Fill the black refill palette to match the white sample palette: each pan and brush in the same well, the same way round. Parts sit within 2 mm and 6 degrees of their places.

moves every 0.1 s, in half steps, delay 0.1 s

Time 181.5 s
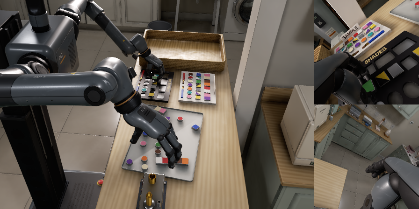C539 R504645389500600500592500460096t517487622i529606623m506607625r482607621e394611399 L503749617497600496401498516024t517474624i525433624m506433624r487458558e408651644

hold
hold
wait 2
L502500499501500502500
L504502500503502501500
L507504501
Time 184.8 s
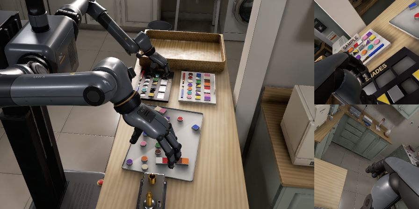C539 R504645389500600500592500460096t517487622i529606623m506607625r482607621e394611399 L510740605498600500401498516036t516480623i526427624m506427624r487460566e412656644

L536500375498500496500
L528500373498500496500
L518500371500500496500e557578450
L511500371500500496500
L502500371498500496500
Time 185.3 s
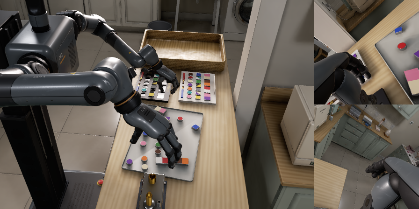C539 R504645389500600500592500460096t517487622i529606623m506607625r482607621e394611399 L519740570501600500401501516036t516480623i526427624m506427624r487460566e427682633

L497502374498502496500
L491504388
L489510410501500497500
L492518448
L496524480499500498500
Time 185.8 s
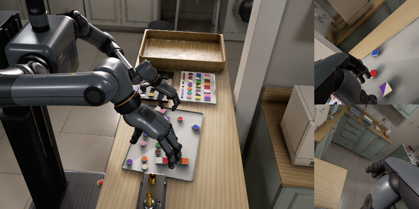C539 R504645389500600500592500460096t517487622i529606623m506607625r482607621e394611399 L519741539503600500401503517036t516480623i526427624m506427624r487460566e439698616

L498516496
hold
hold
L500500500
L500504500
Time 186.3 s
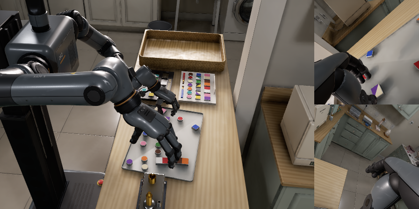C539 R504645390500600500592500460096t517487622i529606623m506607625r482607621e394611399 L518744536504600500402504517036t516480623i526427624m506427624r487460566e438700614

L500522500500502500500
L499538498t500498500i500501500m500502500
L499540498i500500501m500501500e496506497
L501532497t501495499i500501500m500502499r500500498
L503520501t500496500i500503500m500504500r500500501
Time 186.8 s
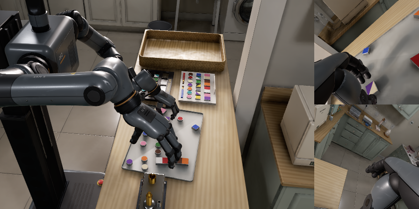C539 R504645389500600500592500460096t517487622i529606623m506607625r482607621e394611399 L518751535504600500402504518034t517478623i526427624m506428624r487460566e437701613

L500508500i500505500r500500501
L498502501t500498501m500504501
L498502501t500497500i500504500m500504500
Lt500502500i500505500m500499500
Lt500501500i500501500m500501500
